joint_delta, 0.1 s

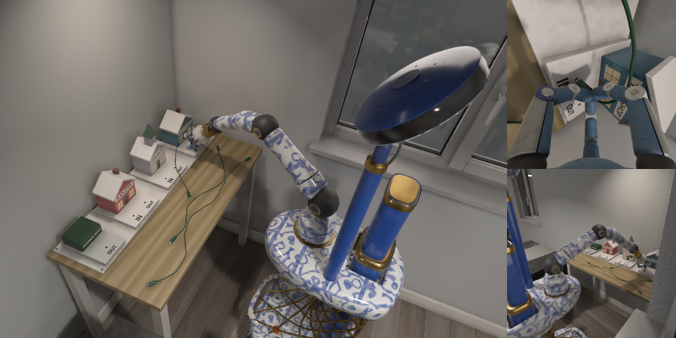R joints 15 57 -5 70 29 14 -15, 775 -216 76, 64 -15 -75, 66 -40 64, 0, tips 0 -7 131, 8 3 134, -8 3 133. Torso joints 515. Base. Camera -71 967 1277, 29 -67 -68, -88 -47 9

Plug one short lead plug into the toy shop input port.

R502507502495500498499500t500506495i485492487m515492488 B500500500
